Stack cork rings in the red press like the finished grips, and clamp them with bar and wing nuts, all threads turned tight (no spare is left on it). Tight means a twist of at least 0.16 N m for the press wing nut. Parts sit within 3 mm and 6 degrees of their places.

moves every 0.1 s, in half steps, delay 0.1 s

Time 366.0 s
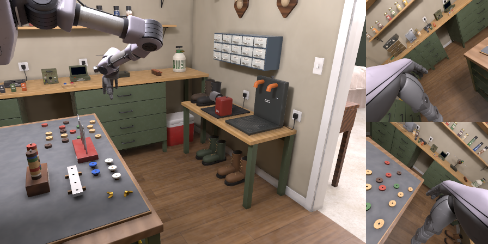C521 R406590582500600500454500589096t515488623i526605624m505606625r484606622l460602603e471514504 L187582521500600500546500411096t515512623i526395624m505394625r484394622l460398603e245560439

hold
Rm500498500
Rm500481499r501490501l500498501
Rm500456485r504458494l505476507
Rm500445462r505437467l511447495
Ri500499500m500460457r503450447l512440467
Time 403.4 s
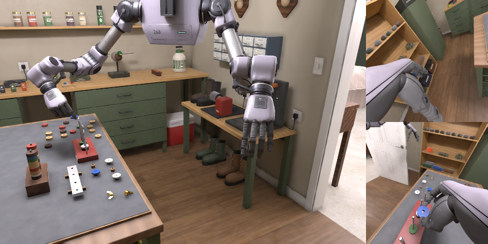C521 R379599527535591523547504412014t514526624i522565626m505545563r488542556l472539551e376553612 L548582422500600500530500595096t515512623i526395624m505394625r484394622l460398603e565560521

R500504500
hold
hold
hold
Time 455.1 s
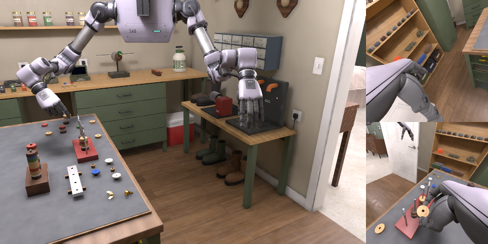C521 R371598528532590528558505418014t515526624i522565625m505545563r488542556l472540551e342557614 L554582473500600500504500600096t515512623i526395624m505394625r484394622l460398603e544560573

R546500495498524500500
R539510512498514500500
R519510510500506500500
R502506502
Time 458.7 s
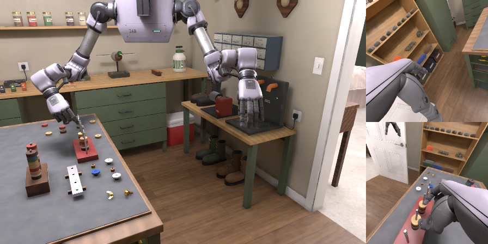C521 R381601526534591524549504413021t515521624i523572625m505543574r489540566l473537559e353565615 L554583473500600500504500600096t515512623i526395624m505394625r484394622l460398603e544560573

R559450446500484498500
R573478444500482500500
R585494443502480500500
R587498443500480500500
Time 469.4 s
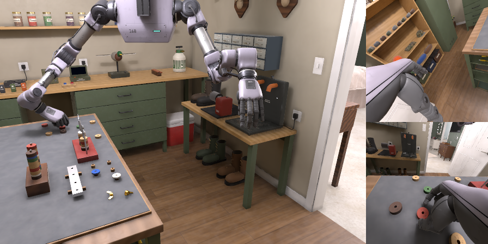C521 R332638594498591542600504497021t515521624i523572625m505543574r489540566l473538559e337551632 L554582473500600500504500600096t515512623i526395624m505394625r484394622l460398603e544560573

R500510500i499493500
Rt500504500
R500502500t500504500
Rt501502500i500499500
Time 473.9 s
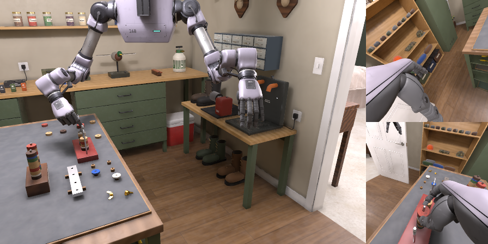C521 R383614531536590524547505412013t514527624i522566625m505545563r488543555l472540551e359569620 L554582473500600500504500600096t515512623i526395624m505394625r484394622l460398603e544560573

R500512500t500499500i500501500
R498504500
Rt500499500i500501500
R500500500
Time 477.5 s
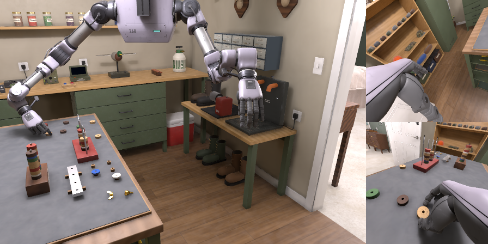C521 R323639572531591529562504422016t515524624i522568626m505544574r489540566l473538559e332547624 L554582473500600500504500600096t515512623i526395624m505394625r484394622l460398603e544560573

Rt500503500i500496500
Rt500499500i500498499
Rt500504499i499495498m500500499r500500499l500500499
Rt501509498i499491497m500500497r500500497l500500497
R500494500t501511498i499490498
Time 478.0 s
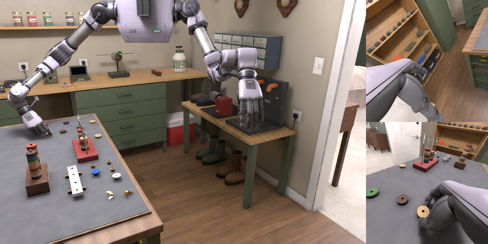C521 R323639572531591529562505422015t515524624i522565625m505544573r489540565l473538559e332547624 L554582473500600500504500600096t515512623i526395624m505394625r484394622l460398603e544560573

R500482500t501511498m500500497r500500497l500500498
R500460498i499490497m500500497r500500497l500500498
R507442491t502511498m500500497l500500498
R533442468500502500500m500500497r500500497l500500498
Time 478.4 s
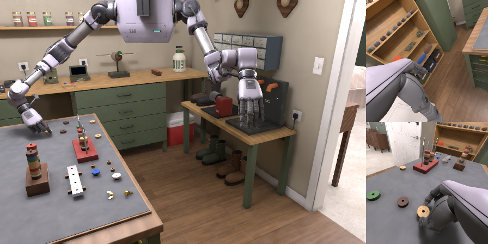C521 R323633571530591529562505422013t514526624i522565625m505544569r489540561l473538555e327540628 L554582473500600500504500600096t515512623i526395624m505394625r484394622l460398603e544560573

R559448448500506498500
R572458436500506498500m500500497r500501497l500501498
R571462432500506500500
R575464430500506500500m500500497r500501498l500501498
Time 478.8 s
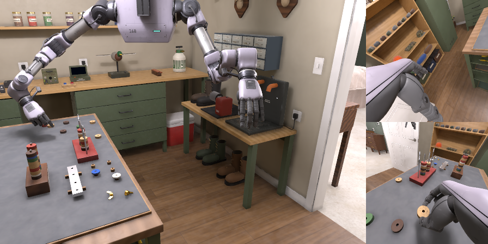C521 R336622560531591529559505420013t514526624i522565625m505544566r488541558l473538553e325537630 L554583473500600500504500600096t515512623i526395624m505394625r484394622l460398603e544560573

R573466432500506498500
R573466432498506498500
R573464432498508500500m500501499r500501499l500501499
R573464432500508500500
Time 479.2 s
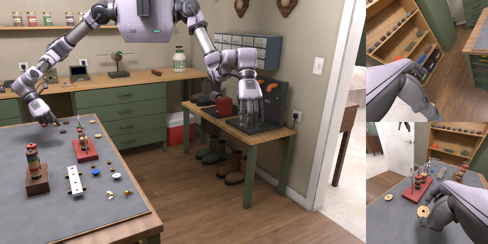C521 R352615545533591527556505417013t514526624i522565625m505544563r488541557l473539552e331546626 L554582473500600500504500600096t515512623i526395624m505394625r484394622l460398603e544560573

R575466430500506498500
R573466432500506498500
R573464432500506500500
R575464430500506500500
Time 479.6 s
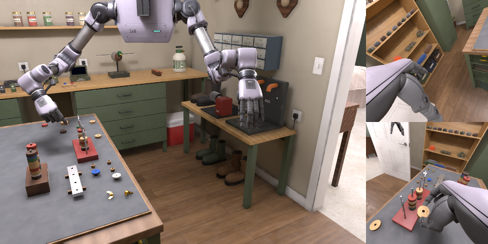C521 R368607530535590525551505414014t514526624i522565625m505545563r488542556l472540551e345560617 L554582473500600500504500600096t515512623i526395624m505394625r484394622l460398603e544560573

R573464432498506500500
R562468443
R550472455500504500500
R528486475
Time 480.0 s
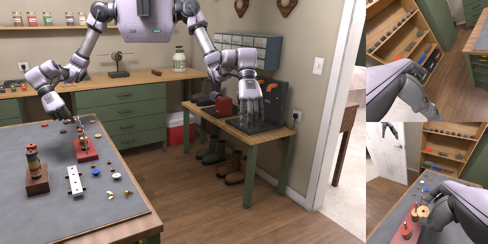C521 R383599516535591524548504412014t514526624i522565625m505545563r488542556l472540551e361568604 L554582473500600500504500600096t515512623i526395624m505394625r484394622l460398603e544560573

R507500493
hold
hold
Rt503511497r500501500l500501500
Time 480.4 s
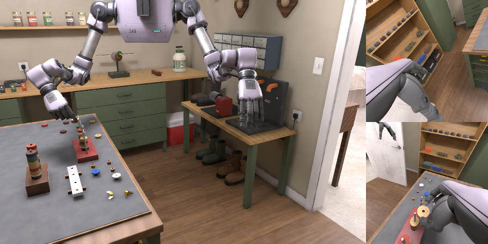C521 R385598514536590523547504412014t514526624i522565625m505545563r488542556l472540551e363569603 L554582473500600500504500600096t515512623i526395624m505394625r484394622l460398603e544560573

hold
R502502502
R513502507
R526504513
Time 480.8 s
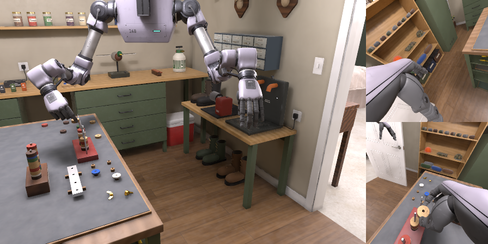C521 R386599515536590523547504412014t515526624i522565625m505545563r488543556l472541551e364570603 L554582473500600500504500600096t515512623i526395624m505394625r484394622l460398603e544560573

R526508513
R517514508
R508514503
R502516502
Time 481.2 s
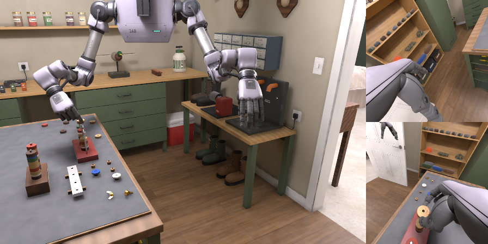C521 R390601517536590523547504412014t515526624i522565625m505545563r488543556l472541551e368572605 L554582473500600500504500600096t515512623i526395624m505394625r484394622l460398603e544560573

R498518500
R500522500
R500538500
R500556500
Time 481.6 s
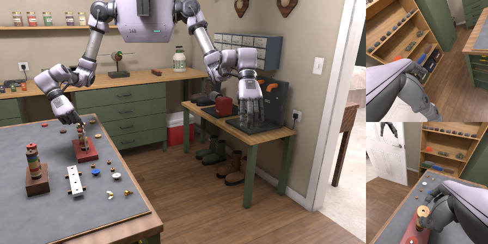C521 R390607517536590523547504412014t515526624i522565625m505545563r488543556l472541551e369572606 L554582473500600500504500600096t515512623i526395624m505394625r484394622l460398603e544560573

R500560500
R500550500500500502500t502508498i499492498
R500532500t501503499i500497499
R500514500t500499500i500501500
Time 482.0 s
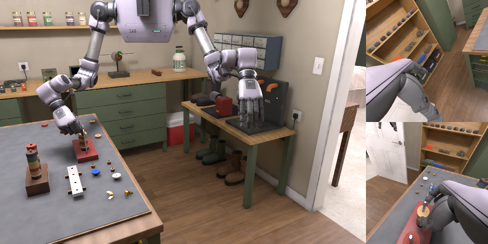C521 R390618517535590524547505412015t515525624i522565625m505545563r488543556l472541551e373573605 L554582473500600500504500600096t515512623i526395624m505394625r484394622l460398603e544560573

hold
R500500500t500499500i500501500
hold
Rt500497500i500503500
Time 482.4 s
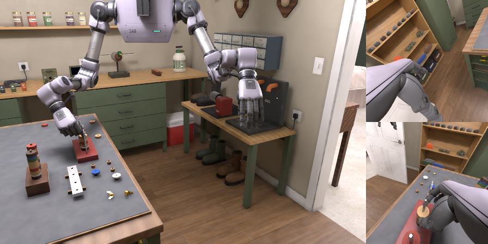C521 R390618517535591524547505412017t515524624i522567625m505545563r488543556l472541551e373573606 L554582473500600500504500600096t515512623i526395624m505394625r484394622l460398603e544560573

Rt500497500
Ri500504500m500499502r500499502l500499502
Rm500499506r500499505l501498505
R485492493500494500500m500498507r500499505l501498506
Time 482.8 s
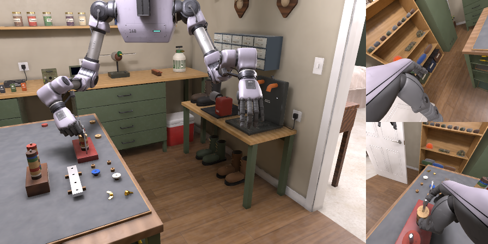C521 R390618517535591524547505412021t515521624i523571625m505544565r488542558l472539553e373573606 L554582473500600500504500600096t515512623i526395624m505394625r484394622l460398603e544560573

R464480482500488500500m500499507r500499505l500498505
R442470482500480500500m500500505r500499505l500499503
R429468497500470500500m500501504r500499504l500500502
R435480531500466500500r500499503
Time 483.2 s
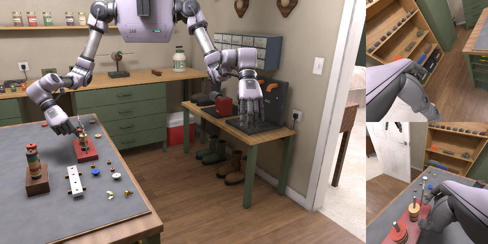C521 R379613515531591529560505420021t515521624i523572625m505543573r489541565l473538558e363568598 L554582473500600500504500600096t515512623i526395624m505394625r484394622l460398603e544560573

R451500569500468500500l500500501
R466514596502470500500
R468516602502472500500
R470514600500472500500
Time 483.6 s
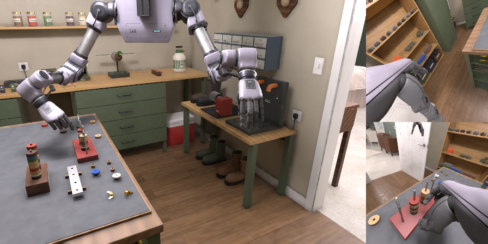C521 R370614533523591535577505436022t515521624i523572625m505544574r489540566l473538559e351564609 L554582473500600500504500600096t515512623i526395624m505394625r484394622l460398603e544560573

R470514600500472498500
R470516600502470498500
R470516600502470500500
R470514600500472500500
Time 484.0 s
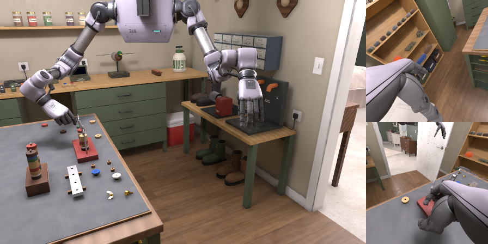C521 R363617555515591539589505455022t515521624i523572625m505544574r489540566l473538559e341556623 L554582473500600500504500600096t515512623i526395624m505394625r484394622l460398603e544560573

R470514600500472500500
R470516600502472500500
R472518601502470500500
R476526597500470500500
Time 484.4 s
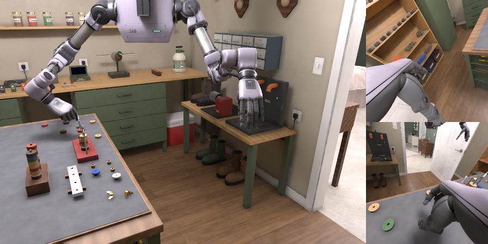C521 R356621577506591542597505475022t515521624i523572625m505544574r489540566l473538559e333546634 L554582473500600500504500600096t515512623i526395624m505394625r484394622l460398603e544560573

R482540594500470500500
R492544579502474500500
R500542560502478500500
R502530536500486500500
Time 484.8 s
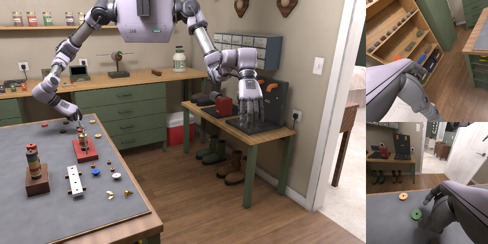C521 R353630595498591542600504495022t515521624i523572625m505544574r489540566l473538559e336546642 L554582473500600500504500600096t515512623i526395624m505394625r484394622l460398603e544560573

R502516516
hold
R500502498
hold
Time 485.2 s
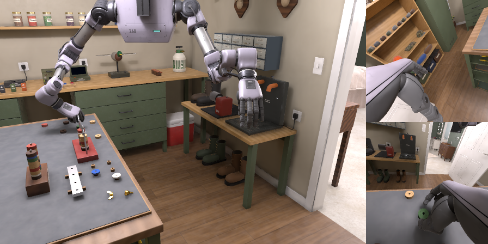C521 R353632597497591542600504497022t515521624i523572625m505544574r489540566l473538559e337548643 L554582473500600500504500600096t515512623i526395624m505394625r484394622l460398603e544560573

hold
R502502500
R508514499
R512526499
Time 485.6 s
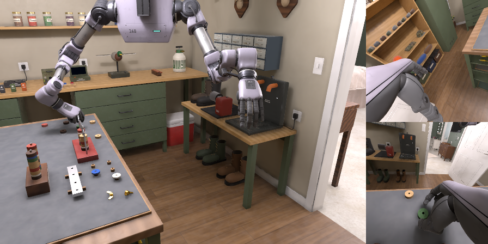C521 R354633597497591542600504497022t515521624i523572625m505544574r489540566l473538559e339550643 L554583473500600500504500600096t515512623i526395624m505394625r484394622l460398603e544560573

R512530499
R506528499i500499500
R502518500t500504500i500496500
R500510500t500507500i500496500
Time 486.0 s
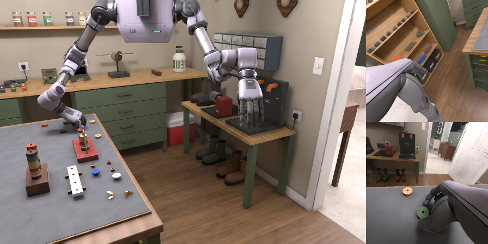C521 R356639596497591542600504497020t515522624i523570625m505544574r489540566l473538559e345555642 L554582473500600500504500600096t515512623i526395624m505394625r484394622l460398603e544560573

Rt500504500i500496500
Rt500503500i500495500
Rt501501500i500496499
Rt501503500i500496499m500500497r500500497l500500498
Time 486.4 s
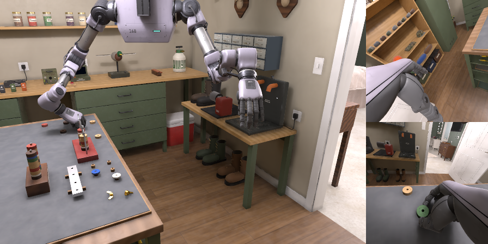C521 R356639596497591542600504497016t515525624i522567626m505544574r489540566l473538559e345556642 L554582473500600500504500600096t515512623i526395624m505394625r484394622l460398603e544560573

Rt501504499
R500492500t500506499i499495499m500500497r500500497l500500497
R500484496t500506499m500500497r500500497
R497476474i499494499m500500497l500500498
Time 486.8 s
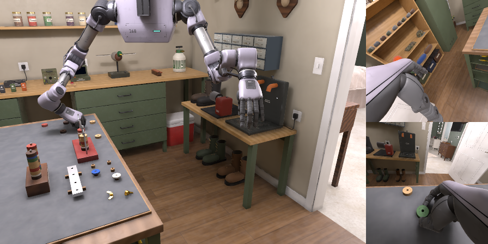C521 R356638596497591542600504497015t515525624i522567626m505544570r489540562l473538556e344554642 L554582473500600500504500600096t515512623i526395624m505394625r484394622l460398603e544560573

R499470448t501506499m500500497r500501497l500500498
R500462422500506500500m500500497
R505458409502512500500
R512456406502522500500t501503500i500497499r500501499l500501499
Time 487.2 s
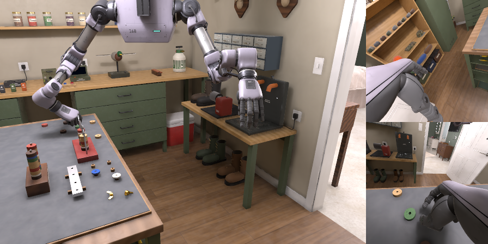C521 R356630581499591542600505493007t515531623i522561625m505544567r488541559l473538555e343557633 L554582473500600500504500600096t515512623i526395624m505394625r484394622l460398603e544560573

R523458407500530500500t500497501i500502501m500500508r500499507l500500505
R525462413500534500500
R527462413500536500500t500502500i500498500m500500505r500499505l500500503
R524468425498534500500t500501500i500501500m500500502l500500501
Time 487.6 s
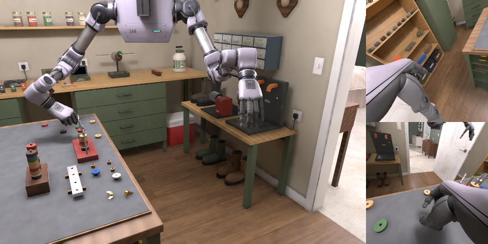C521 R361621561509590542595505469008t515529624i522562625m505543574r489540566l473538559e343558623 L554582473500600500504500600096t515512623i526395624m505394625r484394622l460398603e544560573

R512482461
hold
hold
R496506519500494500500t499497500i500503500
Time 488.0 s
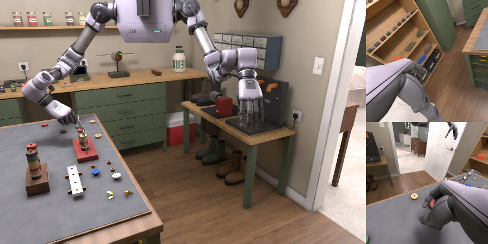C521 R363619556512591540592505461008t515531624i522563625m505543575r489540566l473538559e343558622 L554582473500600500504500600096t515512623i526395624m505394625r484394622l460398603e544560573

R492514539500488500500t500493500i501506500
R488522562500484500500t500491500i501508500
R486528576500480500500
R484530582500476500500
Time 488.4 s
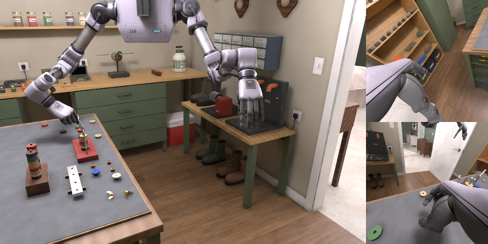C521 R360623569507591542596505472020t515522624i523571625m505543575r489540566l473538559e341556629 L554582473500600500504500600096t515512623i526395624m505394625r484394622l460398603e544560573

R484530582500476500500
R482528580502476500500
R484526578502476498500
R487522568500480498500
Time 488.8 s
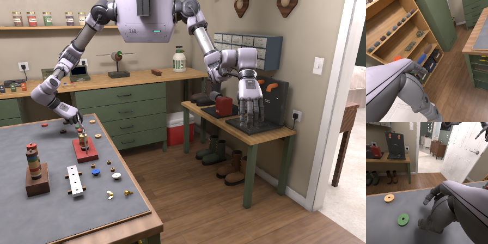C521 R357629586500591542599504491021t515521624i523572625m505543575r489540566l473538559e340552637 L554582473500600500504500600096t515512623i526395624m505394625r484394622l460398603e544560573

R491514549500486500500
R495508527
R499506508
hold
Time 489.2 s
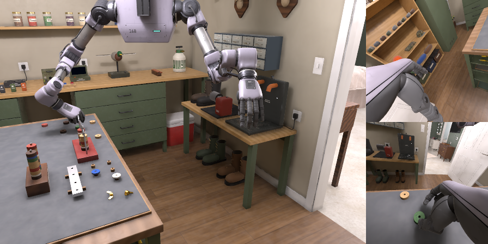C521 R355632593498591542600504497021t515521624i523572625m505543575r489540566l473538559e340551641 L554582473500600500504500600096t515512623i526395624m505394625r484394622l460398603e544560573

hold
hold
R496514504
R495528509
R497532508500498500500
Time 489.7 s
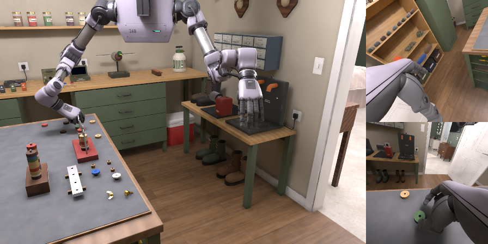C521 R355634594498591542600504497021t515521624i523572625m505543575r489540566l473538559e342553641 L554582473500600500504500600096t515512623i526395624m505394625r484394622l460398603e544560573

R498528504t500501500i500499500
R500520502t500504500i500496500
R500510500
Rt500504500i500496500
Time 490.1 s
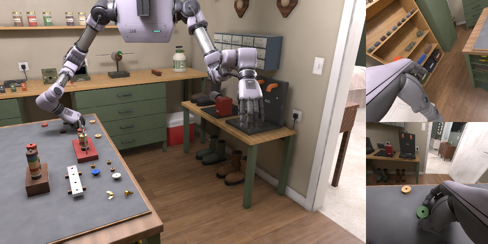C521 R354639595498590542600504497018t515523624i522570625m505543575r489540566l473538559e345556640 L554582473500600500504500600096t515512623i526395624m505394625r484394622l460398603e544560573

Rt500503500i500496500
Rt500499500i500499500
Rt500504499i499496499m500500499
Rt501508498i500492497m500500497r500500497l500500498
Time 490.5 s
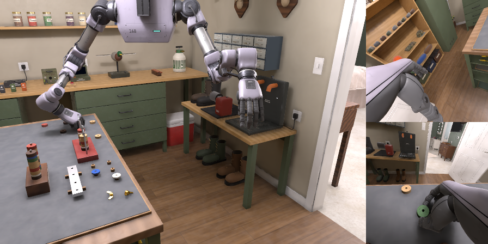C521 R354639595497591542600504497016t515524624i522568626m505543575r489540566l473538559e345556640 L554582473500600500504500600096t515512623i526395624m505394625r484394622l460398603e544560573

R500492500t501511498i499490497
R500484496i499491498m500500497r500500497l500500497
R497476474m500500497r500500497
R499472448500502500500t502510498i499490498m500500497l500500498
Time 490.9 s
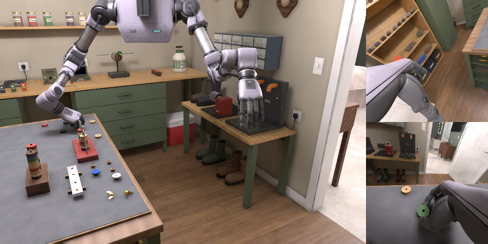C521 R354637594497590543600504497014t514526624i522567625m505543571r489540562l473538556e344555639 L554583473500600500504500600096t515512623i526395624m505394625r484394622l460398603e544560573

R502462421500506500500t502510498i499489497m500500497r500500497l500500498
R505456409500512500500
R513456408500522500500m500500497r500501497l500501498
R523460411500530500500
